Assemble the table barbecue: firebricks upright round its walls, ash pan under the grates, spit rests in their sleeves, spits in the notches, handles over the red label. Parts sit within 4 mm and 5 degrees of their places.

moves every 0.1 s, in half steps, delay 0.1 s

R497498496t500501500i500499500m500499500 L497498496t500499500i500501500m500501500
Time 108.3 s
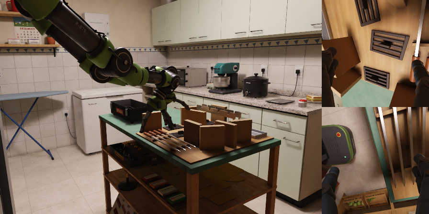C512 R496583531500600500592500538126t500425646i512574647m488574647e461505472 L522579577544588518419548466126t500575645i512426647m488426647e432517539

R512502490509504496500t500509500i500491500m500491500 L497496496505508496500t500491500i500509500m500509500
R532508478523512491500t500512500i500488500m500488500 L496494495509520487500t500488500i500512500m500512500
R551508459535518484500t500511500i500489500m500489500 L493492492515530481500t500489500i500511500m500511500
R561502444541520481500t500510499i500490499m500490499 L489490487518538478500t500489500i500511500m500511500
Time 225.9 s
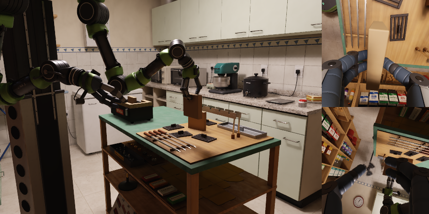C512 R466539464575560529443534575034t500474646i512525647m488525647e334533484 L539547546505600492584500554019t500518644i512482646m488482646e450536563

L468486635509500509500
L466494638509500509500
L466494638510500507500
L466496638510500507500
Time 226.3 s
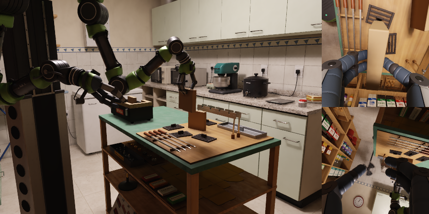C512 R466538464575560529443534575034t500474646i512525647m488525647e334533484 L535545566501600495584502554019t500518644i512482646m488482646e449537569

L466494638508500506500
L467496632507500508500
L475494595506500505500
L483494554
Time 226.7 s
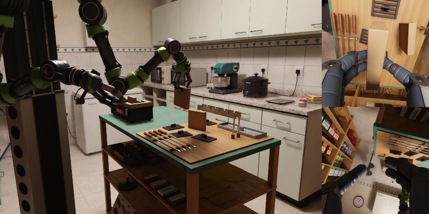C512 R466538464575560529443534575034t500474646i512525647m488525647e334533484 L530545587497600499584503554019t500518644i512482646m488482646e446538574

hold
hold
Lt500478490i500519492m500519492
hold
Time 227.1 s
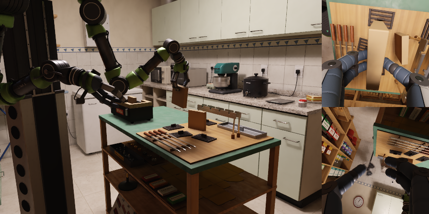C512 R466538464575560529443534575034t500474646i512525647m488525647e334534484 L529545595495600501584504554019t500518644i512482646m488482646e446538576

hold
hold
hold
hold
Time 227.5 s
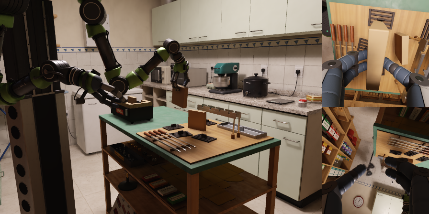C512 R466538464575560529443534575034t500474646i512525647m488525647e334533484 L529545595495600501584503554019t500518644i512482646m488482646e446538576

hold
B498501500
B494504499
B486508499
B478513500
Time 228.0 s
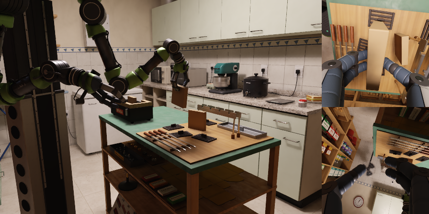C512 R465539465575560529444534575034t500474646i512525647m488525647e333533485 L528545595495600501584503554019t500518644i512482646m488482646e445538577

B471517500
B465521500
B458524499
B452528499
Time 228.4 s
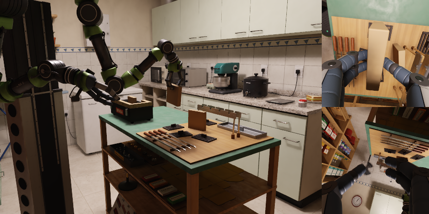C512 R457538478575560529444534575034t500474646i512525647m488525647e325533496 L520545608495600501584503554019t500518644i512482646m488482646e438538587

B448530499
B444533500
B440535500
B438537499
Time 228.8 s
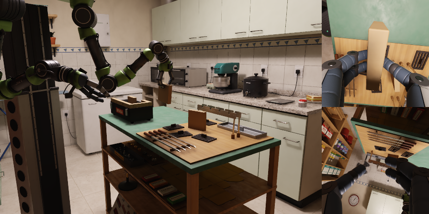C512 R443539499575560529444534575034t500474646i512525647m488525647e313533517 L506545629495600501584503554019t500518644i512482646m488482646e425538608

B436537499
B436537499
B436537499
B437537499
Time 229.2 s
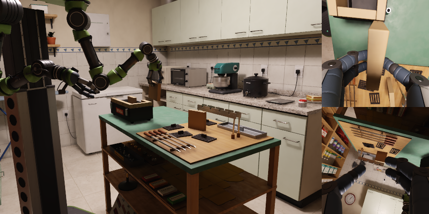C512 R426538525575560528444534575034t500474646i512525647m488525647e296533543 L490545655495600501585503553019t500518644i512482646m488482646e409538633

B439536499
B443534499
B447531500
B451528500
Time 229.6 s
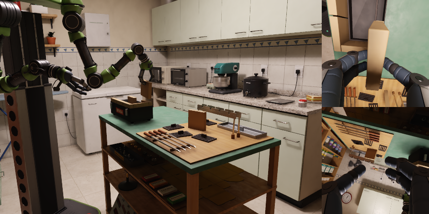C512 R411538549575560528444534576034t500474646i512525647m488525647e281534567 L475545679495600501585503553019t500518644i512482646m488482646e394538658

B456525500
B462522499
B469518499
B476514499
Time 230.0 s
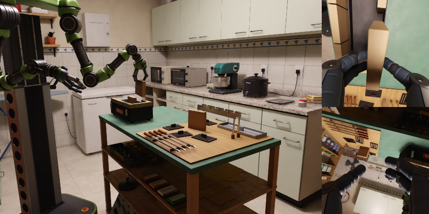C512 R399538566575560528444535576034t500474646i512525647m488525647e269534586 L463545696495600501585503553019t500518644i512482646m488482646e382538676

B484510500
B491505500
hold
hold
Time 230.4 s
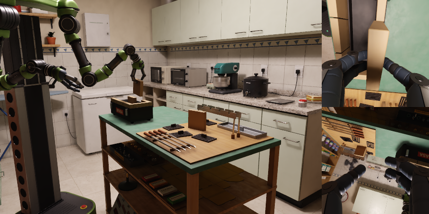C512 R396538572575560528444535576034t500474646i512525647m488525647e264534593 L460545702495600501585503553019t500518644i512482646m488482646e377538683

hold
hold
hold
hold
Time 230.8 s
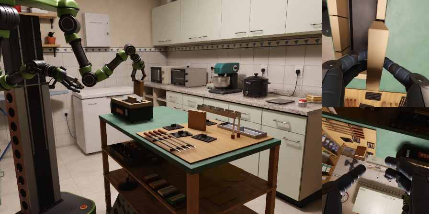C512 R396539571575560528444534576034t500474646i512525647m488525647e264534593 L461545700495600501585503553019t500518644i512482646m488482646e378538683

hold
hold
hold
L500512500504500500500
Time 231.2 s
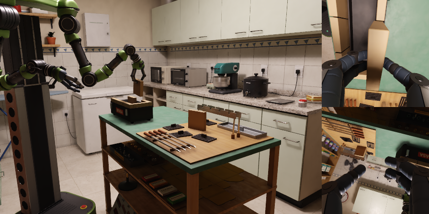C512 R396538572575560528444534576034t500474646i512525647m488525647e264533593 L460545701495600501585503553019t500518644i512482646m488482646e377538683

L501526503506500501500
L499526502
hold
hold
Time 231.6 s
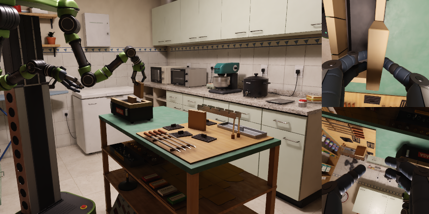C512 R396538571575560528444534576034t500474646i512525647m488525647e264534593 L461549701495600504585503553019t500518644i512482646m488482646e376538683

hold
hold
L498506499
L498516499500498500500
L499524497
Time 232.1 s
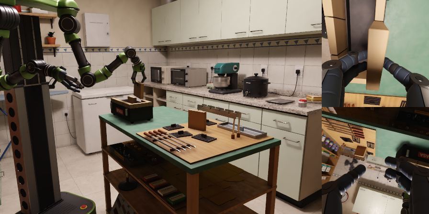C512 R396538571575560528444534576034t500474646i512525647m488525647e264534593 L461549701495600504585502553019t500518644i512482646m488482646e375538682

L497526496499498497500
L493530501493500492500
L486532509489500487500
L481536515486500484500
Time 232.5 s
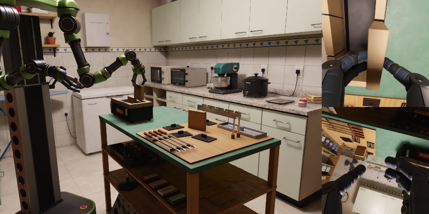C512 R396538571575560528444534576034t500474646i512525647m488525647e264534593 L461554701496600503584502554019t500518644i512482646m488482646e373539682

L483540516489500483500
L486550513492500485500t500479491
L493560510497500489500
L497568505
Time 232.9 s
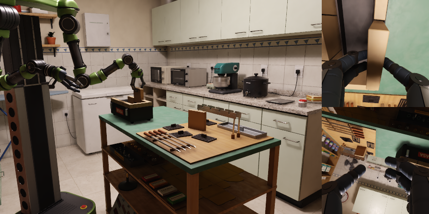C512 R396538571575560528444534576034t500474646i512525647m488525647e264533593 L459561703504600496584499554019t500518644i512482646m488482646e364540682

L498570504499500497500
L499564502497500501500
L501556503495500504500
L501546503495500504500
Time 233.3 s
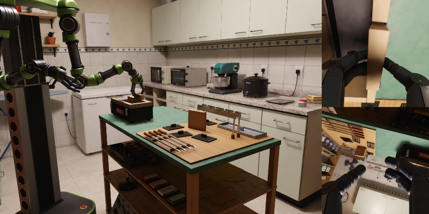C512 R396538571575560528444534576034t500474646i512525647m488525647e264534593 L459573704506600495584498554019t500518644i512482646m488482646e359541682

L501538503497500505500
L499524502498500504500
hold
hold
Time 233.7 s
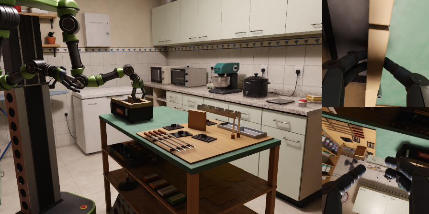C512 R396538571575560528444534576034t500474646i512525647m488525647e264534593 L460580704503600493584502554019t500518644i512482646m488482646e360541682

hold
hold
L497502501t500484494i500515494m500515494
Lt500494498i500505498m500505498
Lt500501500i500499500m500499500
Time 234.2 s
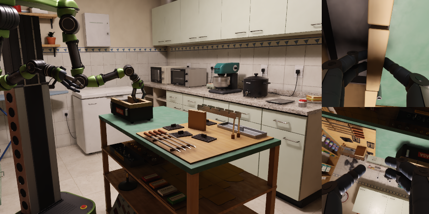C512 R396538571575560528444534576034t500474646i512525647m488525647e264534593 L460581704503600493584502554019t500518644i512482646m488482646e360541682

Lt500502500i500498500m500498500
Lt500503500i500497500m500497500
L498500499t500503500i500497500m500497500
hold
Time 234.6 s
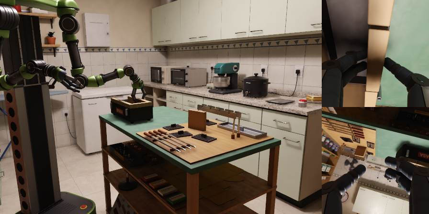C512 R396539571575560528444534576034t500474646i512525647m488525647e264534593 L460581704502600493584502554025t500521645i512479646m488479646e360541682

Li500498500m500498500
Lt500502500i500498500
Lm500498500
L497496501
L497486501t500501500
L497470501
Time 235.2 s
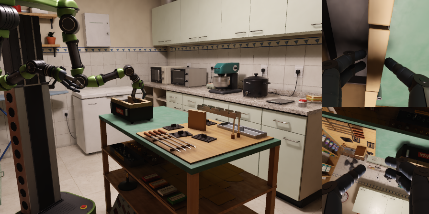C512 R396538571575560528444534576034t500474646i512525647m488525647e264534593 L460581704502600493584502554032t500524645i512476646m488476646e361541682

L498440499t500501500
L505414496t500501500
L527410483503496495500t500501500
L557424469505492487500
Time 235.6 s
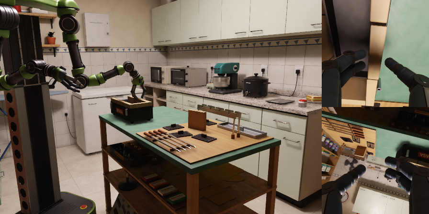C512 R396538571575560528444534576034t500474646i512525647m488525647e264534593 L460572704503600493584502554033t500525645i512476646m488476646e362541682

L584452451508486480500
L602474443510484476500
L610490436513482475500
L616496434513484475500
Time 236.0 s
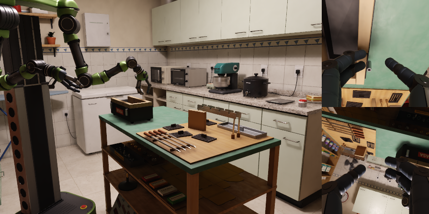C512 R396538571575560528444534576034t500474646i512525647m488525647e264534593 L473564697513599498580491559033t500526645i512476646m488475646e370540682

L614498433516484474500
L614498433516484474500
L614498433516484474500
L608498436515484476500
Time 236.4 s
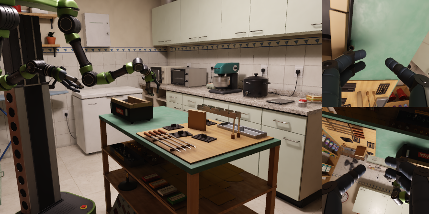C512 R396538571575560528444534576034t500474646i512525647m488525647e264534593 L492564687525597507572476565033t500526645i512476646m488475646e380537678

L579496453512488481500
L544496471
hold
hold
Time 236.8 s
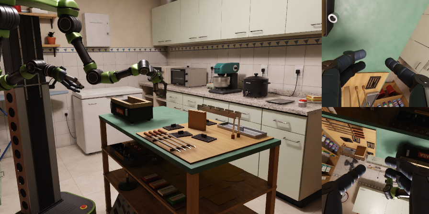C512 R396539571575560528444534576034t500474646i512525647m488525647e264533593 L504564680533593515565466568033t500526645i512476646m488475646e390533674

hold
hold
hold
hold
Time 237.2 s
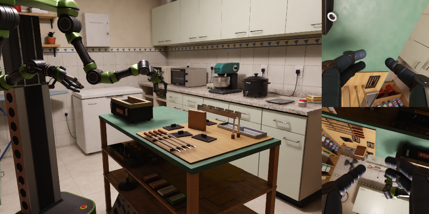C512 R396538571575560528444534576034t500474646i512525647m488525647e264533593 L504564680534593515565465568033t500526645i512476646m488475646e390533673

L499500502
hold
hold
L499498502
hold
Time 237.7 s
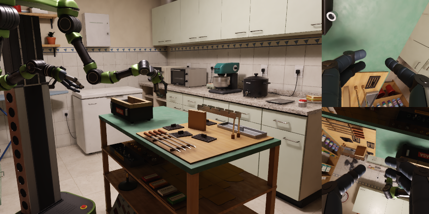C512 R396538571575560528444534576034t500474646i512525647m488525647e264533593 L505564680534593515565465568033t500526645i512476646m488475646e390533674

hold
hold
hold
B502499500
B508495500
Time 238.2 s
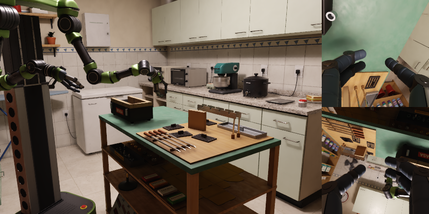C512 R396538571575560528444534576034t500474646i512525647m488525647e264533593 L505564680534593515565465568033t500526645i512476646m488475646e390533674

B517490500
B527484500
B536479500
B544474500
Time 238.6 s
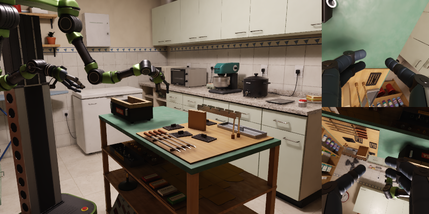C512 R400538565575560528444535576034t500474646i512525647m488525647e268534587 L509564673534593515565466568033t500526645i512476646m488475646e394533667

B550471500
B555468500
B558466500
B560465500
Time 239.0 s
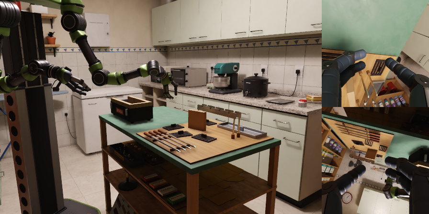C512 R414538543575560528444534576034t500474646i512525647m488525647e280534567 L523564651534593515565466568033t500526645i512476646m488475646e407533648

B561464499
B560465499
B557466500
B552469500
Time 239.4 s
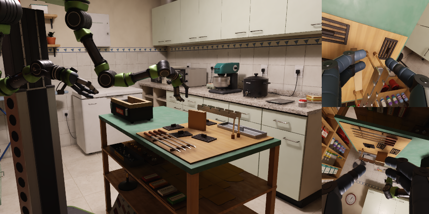C512 R429539518575560528444534576034t500474646i512525647m488525647e296534543 L539564626534593515565465567033t500526645i512476646m488475646e422533623

B547472500
B540477500
B533481500
B524486500
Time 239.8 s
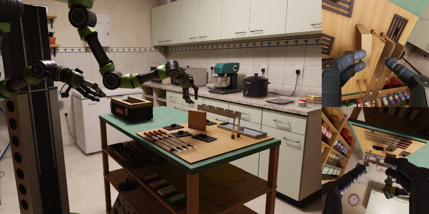C512 R441539499575560528444534576034t500474646i512525647m488525647e307533523 L550564608534593515565465567033t500526645i512476646m488475646e434533604

B515492500
hold
hold
hold
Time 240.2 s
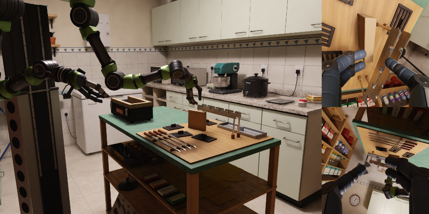C512 R444539494575560528444534576034t500474646i512525647m488525647e312533517 L553564602534593515565465567033t500526645i512476646m488475646e438533597

hold
hold
hold
hold
